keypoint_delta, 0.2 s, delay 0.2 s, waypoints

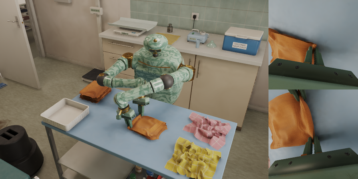R 31 981 1274, 1 94 -33, -79 21 58, 7. L -45 981 1157, 22 97 -3, -80 20 57, 9. Base. Camera 1001, -1 52 85, 100 2 0

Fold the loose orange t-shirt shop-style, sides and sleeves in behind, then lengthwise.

R500503498500500503507499498 L501503499504500497497501502 B500500500
